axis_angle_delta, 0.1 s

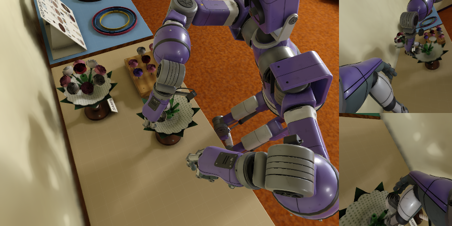R 488 141 250, -18 -38 -91, 76 54 -37, 66, tips 15 6 124, 23 87 126, 6 88 126, -10 40 65. L 396 436 423, 0 0 -100, -77 64 0, 80, tips 15 1 125, 24 -94 125, 6 -94 125, -10 -40 66. Base. Camera 531 625 984, -9 -55 -83, -99 15 0

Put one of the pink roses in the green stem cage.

right position: 0.1 0.1 0.1; gripper: 6.6; thumb: 0.0 0.0 0.0; index: 0.0 0.0 0.0; middle: 0.0 0.0 0.0; ring: 0.0 0.0 0.0
left position: 0.0 0.0 0.0; rotation: 0.23 0.05 -0.97 0.1; thumb: 0.0 0.0 0.0; index: 0.0 0.1 0.0; middle: 0.0 0.0 0.0; ring: 0.0 0.0 0.0
base: 0.0 0.0 0.0
